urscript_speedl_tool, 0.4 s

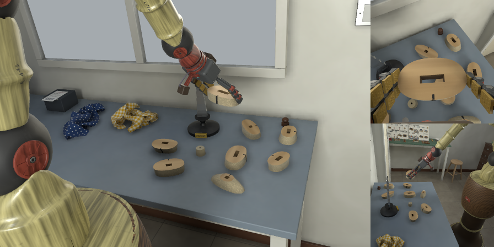R 71 442 976, 42 78 47, 69 6 -72, 113. Base. Camera 692, -5 48 88, 99 11 0

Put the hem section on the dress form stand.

speedl(in_tool([0.142, -0.192, -0.057, 0.36, 0.07, -0.36]), a=5)
rq_move(77)
set_base([0.000, 0.000, 0.000])
